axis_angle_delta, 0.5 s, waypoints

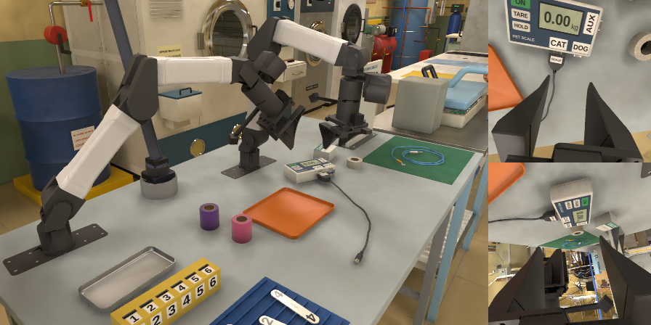R 211 270 132, 23 65 -72, -94 34 1, 75. L 298 391 115, -3 1 -100, 37 93 0, 50. Camera 814 -504 485, -64 66 -39, 72 70 0

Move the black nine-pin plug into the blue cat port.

done
